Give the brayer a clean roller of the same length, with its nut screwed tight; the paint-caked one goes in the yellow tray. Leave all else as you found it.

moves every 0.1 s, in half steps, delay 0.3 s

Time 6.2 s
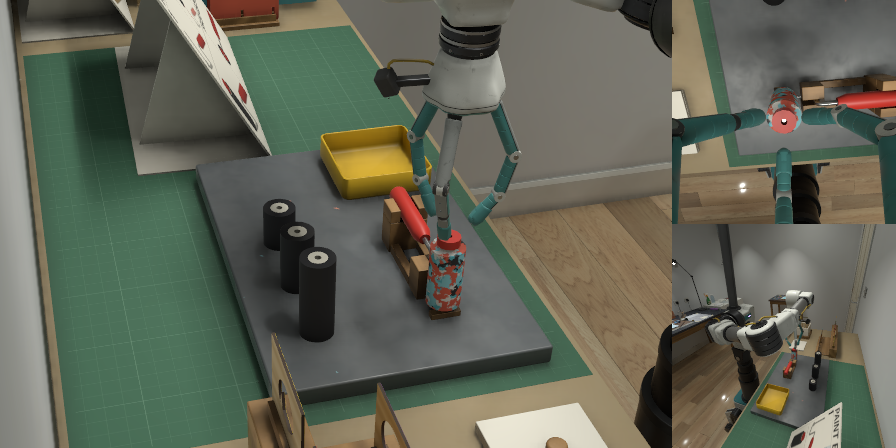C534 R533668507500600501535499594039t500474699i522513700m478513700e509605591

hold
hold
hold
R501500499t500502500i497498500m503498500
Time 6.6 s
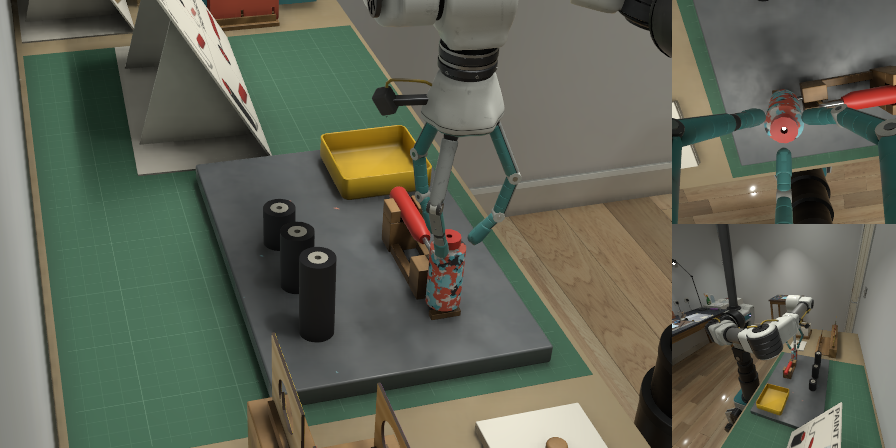C534 R533673507500600501541499591039t500474699i522513700m478513700e508608591

R500500497t500508500i492496500m508496500
Rt500511500i491495500m509495500
Rt500504499i494497498m506497498
R501500499t500499500i499499500m501499500
Rt500505498i492495497m508495497
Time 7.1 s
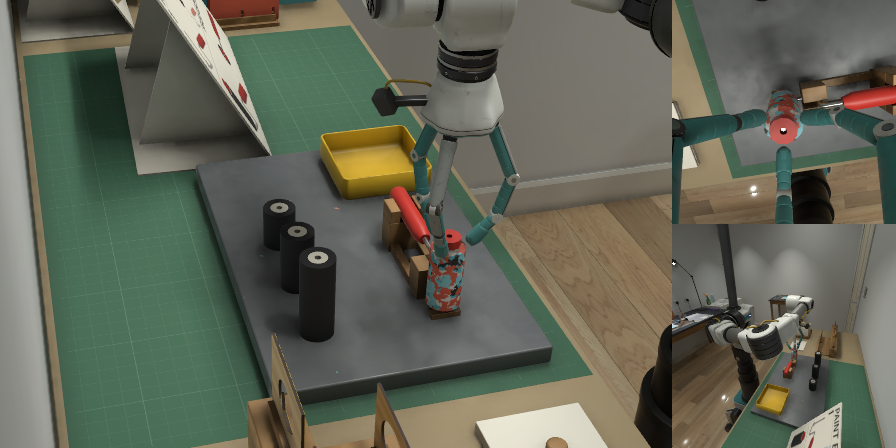C534 R533673507500600501541499591033t500477699i519511700m481511700e508608591

Rt500512497i485491495m515491495
Rt500516495i480488492m520489492
hold
hold
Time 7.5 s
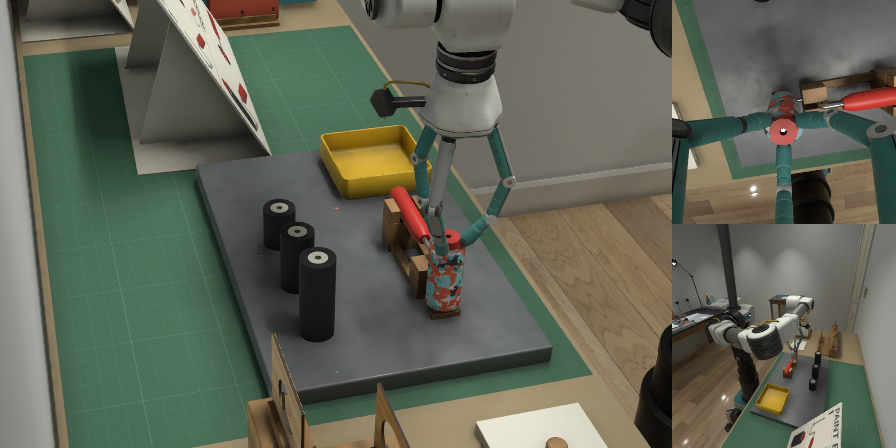C534 R533673507500600501541499591023t500481699i515509699m485508699e508608591

R503498500500494500500
R503498500500486500500
R503498500500474500500
R503498497500462500500
R503498497500450500500
R503498497500442500500m521492493
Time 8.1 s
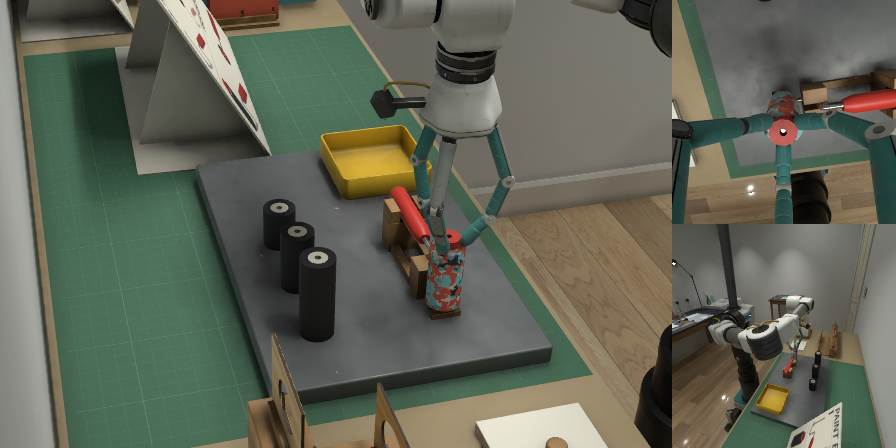C534 R533673507501600501538499593021t500483699i514509699m485508699e508608592

R503498497500436500500i484485493m522493492
R503498497499434501500i486484493m524495492
R501498499499434501500i487481493m525496492
R503498500500434500500
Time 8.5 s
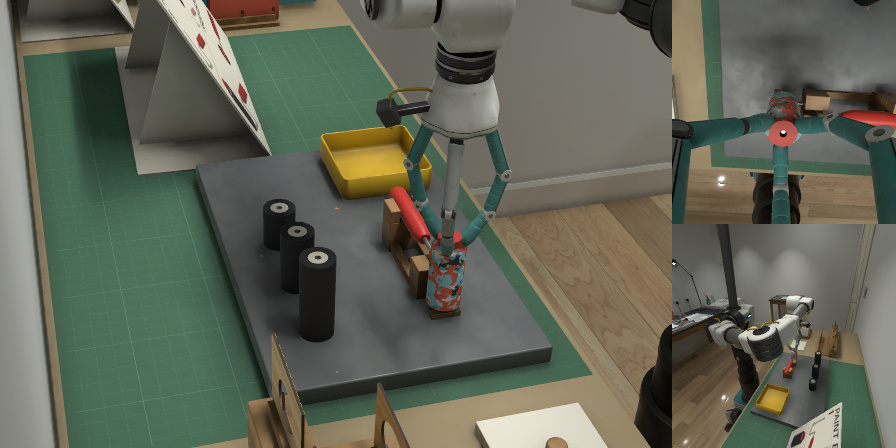C534 R533673507501600501513499599021t500483698i511512699m483505699e508610591

R503498500500436500500i488478492m524498492
R504498498500442500500i489477492m523500492
R503498497500458500500i490476492m524500493
hold
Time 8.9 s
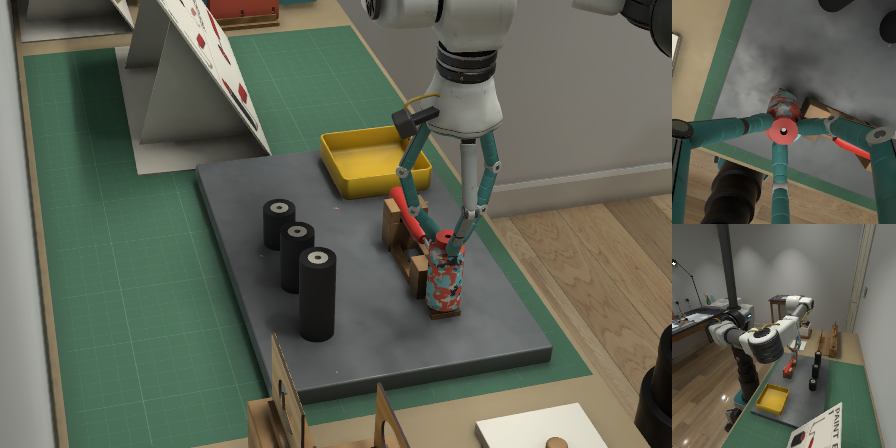C534 R533673507500600500479500598021t500483698i510513699m485504699e508611591

R503498497501488501500i483481492m517494494
Ri479485492m511491495
Ri478486491m509490495
hold
